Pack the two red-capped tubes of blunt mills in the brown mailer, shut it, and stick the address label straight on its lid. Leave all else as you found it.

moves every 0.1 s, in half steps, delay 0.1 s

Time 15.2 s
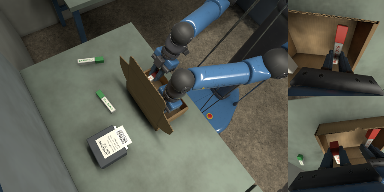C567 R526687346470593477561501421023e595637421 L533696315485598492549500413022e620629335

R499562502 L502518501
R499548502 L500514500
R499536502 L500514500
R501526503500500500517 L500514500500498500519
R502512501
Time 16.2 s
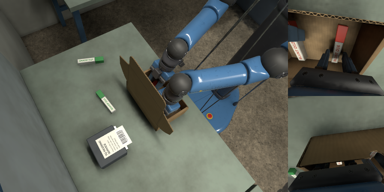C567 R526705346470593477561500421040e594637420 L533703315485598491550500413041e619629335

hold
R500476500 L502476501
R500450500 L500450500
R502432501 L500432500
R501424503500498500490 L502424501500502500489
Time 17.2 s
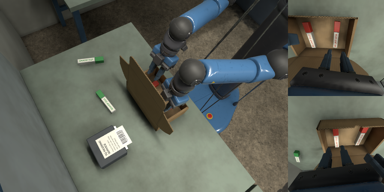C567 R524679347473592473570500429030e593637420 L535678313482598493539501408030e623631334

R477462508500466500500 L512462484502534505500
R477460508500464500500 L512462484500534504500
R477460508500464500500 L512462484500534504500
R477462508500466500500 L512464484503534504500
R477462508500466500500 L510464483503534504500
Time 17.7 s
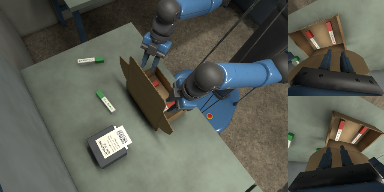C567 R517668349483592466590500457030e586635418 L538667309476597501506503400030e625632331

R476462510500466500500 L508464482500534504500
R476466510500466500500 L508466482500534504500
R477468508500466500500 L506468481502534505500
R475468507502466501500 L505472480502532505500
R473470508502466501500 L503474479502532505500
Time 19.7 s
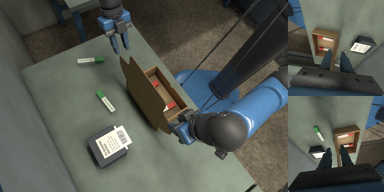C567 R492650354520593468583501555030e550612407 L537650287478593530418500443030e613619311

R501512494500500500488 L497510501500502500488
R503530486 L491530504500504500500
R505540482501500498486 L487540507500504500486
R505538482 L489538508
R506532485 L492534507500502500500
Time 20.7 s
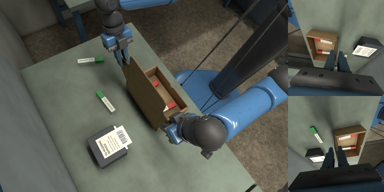C567 R494662349521593469583500555016e552613405 L534662289479593531416500445016e613620313

R500498500500500500484 L500500500500500500484
hold
hold
hold
hold
hold
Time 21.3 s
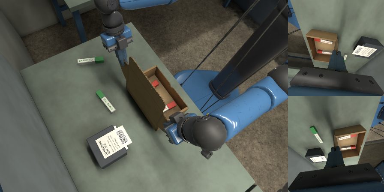C567 R494662349521593469583500555002e552613405 L534662289479593531416500445002e613620313

hold
hold
R503500502500510500500 L503498504500488500500
R507500504500522500500 L506498506500476500500
R510500506500530500500 L507498508499470502500
R512500507500536500500 L508498509499466502500
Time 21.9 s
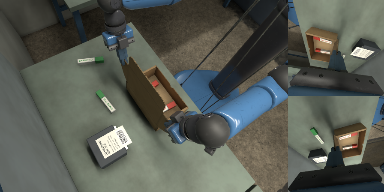C567 R495662349517593467589500546002e554615407 L534662290476593528424500436002e615621314

R513500505500536500500 L508498509500464500500
R512500502500536500500 L508500509500464500500
R512500502500536500500 L507500508500464500500
R513500501500536500500 L506500510500464500500
R513500501500536500500 L508500511500464500500
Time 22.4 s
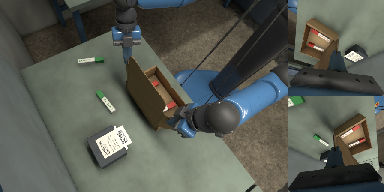C567 R498662350504593462599501512002e563623411 L536662292467593518450499414002e622627320

R513500501499536502500 L507500513499464502500
R513500501499536502500 L505500512499464502500
R513500501500536500500 L505498512499464502500
R513502498498534499500 L504500514499464502500
R513502498497534501500 L502500513499464502500
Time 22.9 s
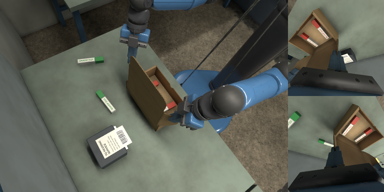C567 R501662350490592462597502477002e572629414 L538662295461592505483498401002e628632326

R513500498499536502500 L502500513501464503500
R514502496497536501500 L502500513501466503500
R512502495497536501500 L502500513500466504500
R512502495497536501500 L501500514500464504500
R512502495497534501500 L499500513500464504500
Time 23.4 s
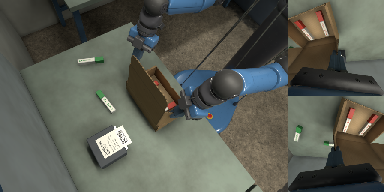C567 R504663349475591466584502445002e579632415 L538663299459591491518498402002e633634331

R514502496497534501500 L499500513500466504500
R515502497494534503500 L501502514499466506500
R515504497492534507500 L505504516499466511500
R517506498489532508500 L506504517498468512500
R518508501488530509500 L507506516495470513500
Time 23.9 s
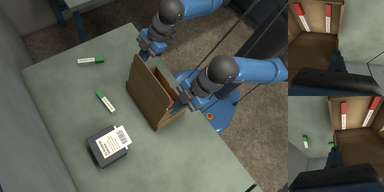C567 R508663348461587471561501421002e587635417 L539663303458588475550499413002e636636336

R520512505485522514500 L513510517491478520500
R524518511481512521500 L520516518485488526500
R526522515481506526500 L522520517482494529500
R525524516482502529500 L523522515482498529500
R522526517482498529500 L523524513480502528500
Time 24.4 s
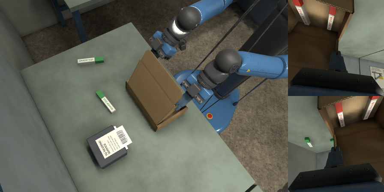C567 R514667350440572464549497413002e600639428 L543668307444572459562503421002e652639341

R519528515483496530500 L521524512480502528500
R517528514483498530500 L520526509480502528500
R515528513483498530500 L517526510480502528500
R514526512486498524500 L514524508483502522500
R508520509490498517500 L510518506487502515500
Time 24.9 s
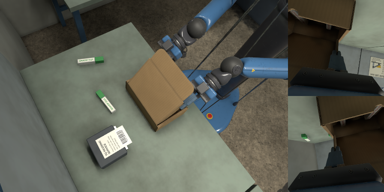C567 R519674354424545452552497415002e614640443 L549675310427545449559503419002e670640343

R504512505495498509500 L505510503
L502502501499500502500
hold
L500498500500500500500
L500498500500500500514
hold
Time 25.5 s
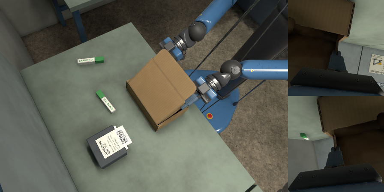C567 R520676355423538450553497415002e616639445 L550676311424539448557502418002e673639343

hold
hold
hold
hold
L503500502
L516492512498502499500
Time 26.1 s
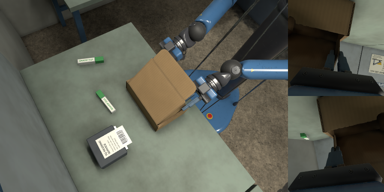C567 R520676355422538450553498416002e616639445 L550676311424539448557502418016e673639343

L531482522497504498500
L533478528492508491500
L524476530486514485500
L514478528481518480500
L506480526478520478500
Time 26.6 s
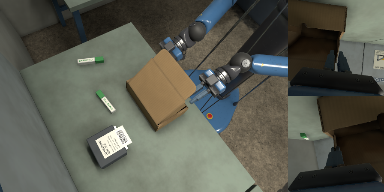C567 R520676355422538450553498416002e615639445 L557671318423541451550491414016e681638342

L501480523478520478500
L501480523481520478500
L502480524481520478500
L502480524478520478500
L501482523478520478500
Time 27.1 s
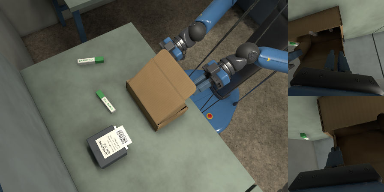C567 R520676355422538450553498416002e616639445 L558665325424548457528464411016e682638341

L499480522478520478500
L500480521479520477500
L500482521479520477500
L498482520478520478500
L496480519480520479500
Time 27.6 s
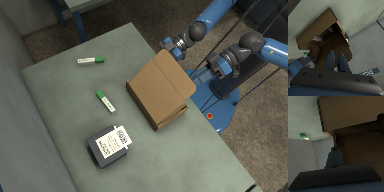C567 R520676355422538450553498416002e616639445 L558660331427556460500442418016e679638340

L495480518481518478500
L494482515479518477500
L492480514478520478500
L490482513478520478500
L487482511481520478500
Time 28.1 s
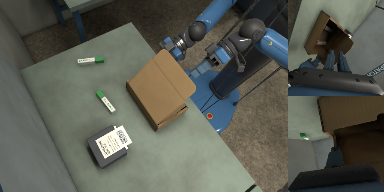C567 R520676355422538450553498416002e616639445 L556655335432563461473430434016e672639340

L483480509481520478500
L482480508478520478500
L482482508480520479500
L485484506483516481500
L489488503487510486500
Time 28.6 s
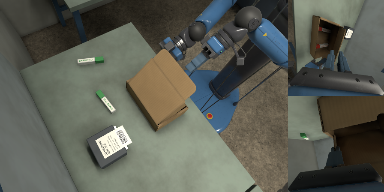C567 R520676355422538450553498416002e616639445 L552650337439569461447428456016e661640343

L495494502492506493500
hold
hold
L490506494
L481514489499500502500
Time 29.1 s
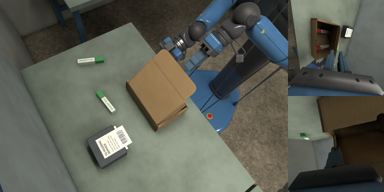C567 R520676355422538450553498416002e616639445 L551649337440569460442428462016e657640344

L478520485
L480520486499500502500
L482518487
L484518491
L491512495
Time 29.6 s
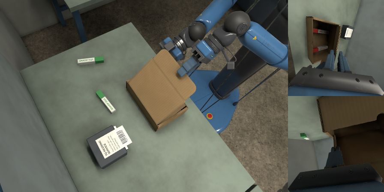C567 R520676355422538450553498416002e616639445 L545654334439569460443427463016e655640344

hold
hold
L500498500500500500484
hold
hold
hold
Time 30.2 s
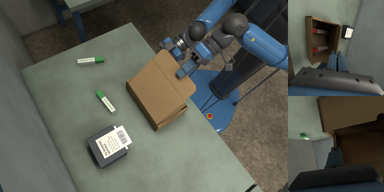C567 R520676355422538450553498415002e616639445 L545655333440569460443427462003e655640344

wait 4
L498496499
hold
hold
hold
R503502499500500500514
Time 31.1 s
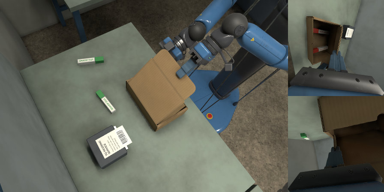C567 R520676355422539450553498415002e615639445 L544655333440569460442428463002e654640344

hold
hold
hold
R500500500
hold
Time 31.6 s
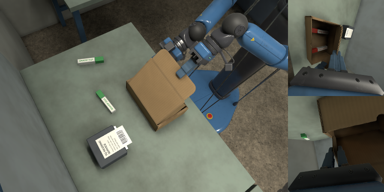C567 R520677355422539450553498415016e615639445 L544655333440569459443427462002e654640344

R510494506
R527484517
R532478529505494503500
R527480538515488506500
R513482542520484509500
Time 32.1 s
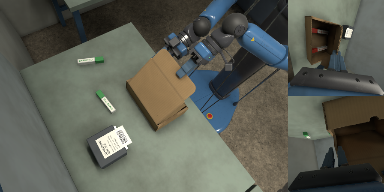C567 R525673360424539449556501417016e619638450 L544655333439568459443427462002e655640344

R497484537524482511500
R483486530527480513500
R474488522528478511500
R466488515528478511500 L501502503497502505500
R461488508527478513500 L503504504493502512500
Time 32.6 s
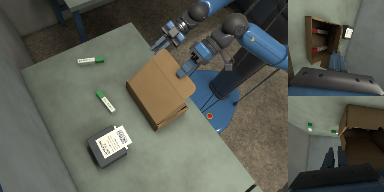C567 R522669368429545445569526432016e626637451 L544655333439568459443427463002e655640344

R456492500528478511500 L505508503486500520500
R449492492530478512500 L505510503483500527500
R446494481530480512500 L505510503482500529500
R444496473528480511500 L505510503482500529500
R443498466528478511500 L503510502481500530500
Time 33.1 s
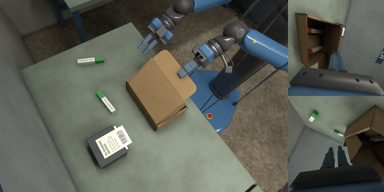C567 R509667366435552445576550458016e617639442 L546657334427547451461412474002e664640342

R444500457528478511500 L502512501481500530500
R446504449528480511500 L503512502479500529500
R450506442528480511500 L503512502479500529500
R458510433526480510500 L503512499481500530500
R464512425525478512500 L501510498481500530500
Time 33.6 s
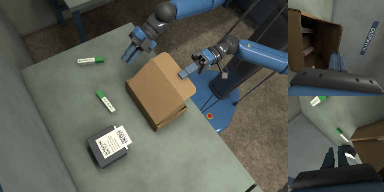C567 R494668352440560447575565489016e597639429 L547661335418515445487401491002e669640340

R476516420527478513540 L500510500479500529500
R489522413526480510540 L500510500479500529500
R502526407525482509540 L500510500481500530500
R515528405523482508540 L498510499482500529500
R522530409522484510540 L498510499480500528500
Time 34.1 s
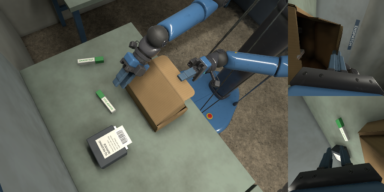C567 R490675328444567451567571521034e582633413 L547664335418482445515402510002e664640342

R522528416520486509540 L497510498479500529500
R520524436515488506539 L497508498483500527500
R519520462510492503500 L498506499486500520500
R519520487506496501500 L500504500490500513500
R518518501
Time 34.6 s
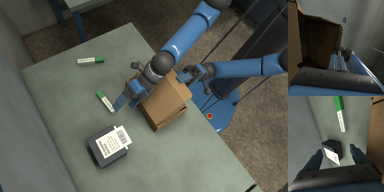C567 R495682310445570456559571538093e577625398 L546667334425456451537410524002e647639347

R512512507
hold
hold
hold
R500502500 L498502499500500500530
R499502497 L497504498
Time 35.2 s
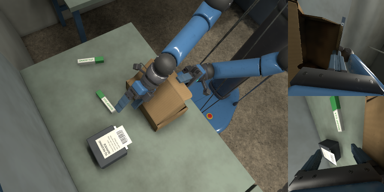C567 R497684311445571456559571539094e578626398 L546667335425455451538411525002e645638348

L496506495501500498500
L494510494503500495500
L494518494511498485500
L496520495515498477500
L497516496518500471500
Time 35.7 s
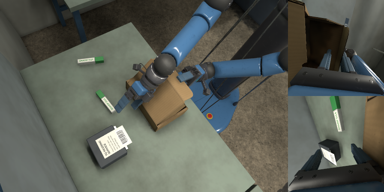C567 R497684311445571456559571539094e578625398 L545670334423463448531407521032e647639347

L499514497519500470500
L498514499519500470500
L497514498519500470500
L497514498519500470500
L496512495521500471500
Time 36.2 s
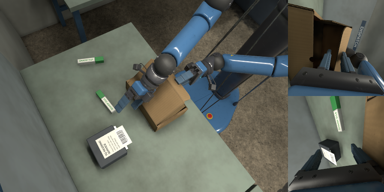C567 R497684311445570456559571539094e578625398 L545673334417495445504400503032e660640343

R500500500499500502500 L496512495522500469500
L496512495519500470500
R500500500499500502500 L495514497518500471500
R500498500498500503500 L493514496516500475500
R500498500496500503500 L490512494514500480500
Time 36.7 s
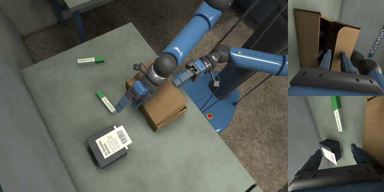C567 R497684311444569455558572538094e578626398 L544676333420527447478404485032e665640342

R500498500496500503500 L488508493508500486468
L488498493
R500500500498500503500 L491488492500500500500
R502498501497500505500 L491490492498500503500
R503496504495500509500
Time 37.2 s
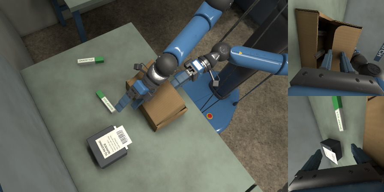C567 R497683311442567453556574536093e579626399 L542675332421535449471406481021e664640342

R504494505492500514500 L496510495498498503500
R506490506486500520500 L501520498495498504500
R508488507485500523500 L502524501495500504500
R509488508484500525500 L502524501497500505500
R509490508483500527500 L502524501496500507500
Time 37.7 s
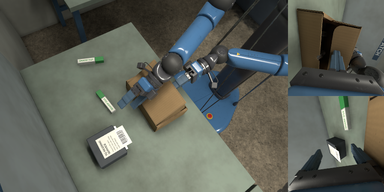C567 R498680311432552448544585528093e584630404 L543679332420530448475405484000e664640342

R511492509483500527500 L502524501493500508500
R511494509485500523500 L502520501492500509500
R511498509485498522500 L500516500494498510500
R511500509487498518500 L498514499494498510500
hold
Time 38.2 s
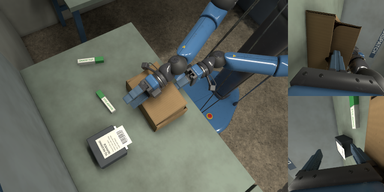C567 R500676313424530442525595517091e588633408 L545685333418521446482402489000e662640343

R503502506494500506500
R503502506
hold
hold
R502500508495504509500 L509494500
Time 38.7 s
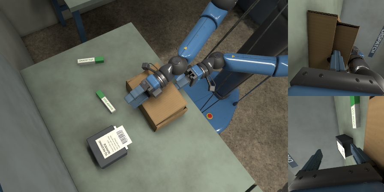C567 R501676313424528441524596516091e588633408 L545686334418519446484402490000e661640343

R502498508493504512500 L528490504499500502526
R504496509490504513500 L537488503500500500500
R503492506491502511460 L541490496502500497500
R498498503499502502460 L542488475504500493500
R493500501505502491460 L539484455507500488500
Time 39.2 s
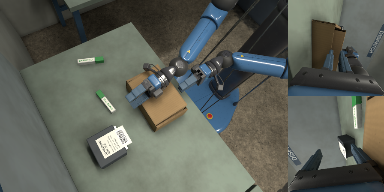C567 R501676313422522442519597512093e589633409 L554683333418522447482402488026e669640340

R495500502509502489500 L532482447510500487500
R503500502511500485460 L526482450509500489500
R511500504512500484460 L524482454507500488500
R519500511513500482460 L526480450508500486500
R534500517515502477461 L528474438510500483500
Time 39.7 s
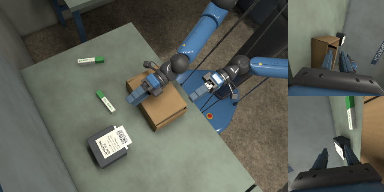C567 R502676314425538446532592521051e590634410 L562678319422536449470407481026e684637339

R545502523519502474500 L526468430512500479500
R550504526520502472500 L526468430514500480500
R552504527521502471500 L524472438512500484500
R552504527521502471500 L517480454508502486500
R552502527520502472500 L511486472505502491500
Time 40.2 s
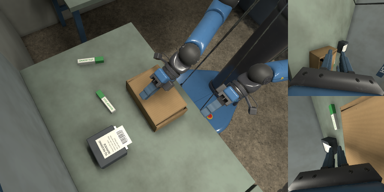C567 R515677321438565456555576536014e594636414 L569670301429554454455416471026e688636350

R553502528520502472500 L505494487
R552502529520504472500 L501498498501500498500
R551504528520504472500 L500500500
R543510526518502476500
R530528519513502485500
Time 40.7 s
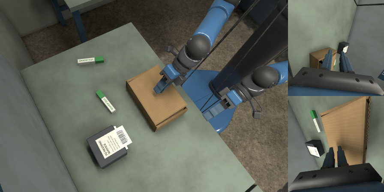C567 R530678329458586472572551546014e595636414 L570669299431557456452418469026e686636352

R520540514508502491500
R513538510504500493500
R508532507503500495500
R504528505
R502520501
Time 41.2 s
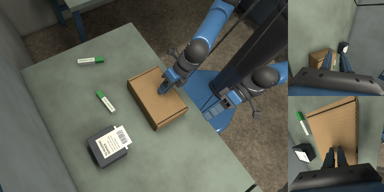C567 R534687332464591477576542549013e595636414 L570669299431557456452418469026e686636352

R502512501
R500504500
R495486497503500495500
R484466491506500490500
R466452479508500486500
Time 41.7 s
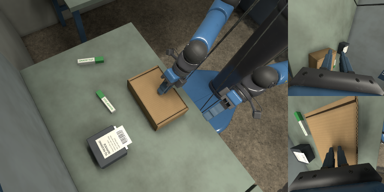C567 R533686331467592478577540549014e595636413 L570669299431557456452418469026e686636352

R452452471512500484500
R443454463514500480500
R443460463513500482500
R454470472510500487500
R473480483506500490500
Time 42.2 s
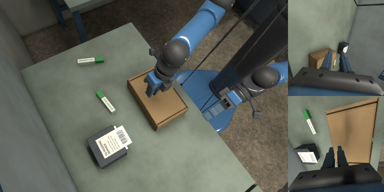C567 R519674323482598488582521553014e579624395 L570669299431557456452418469026e686636352

R488488493
hold
hold
hold
hold
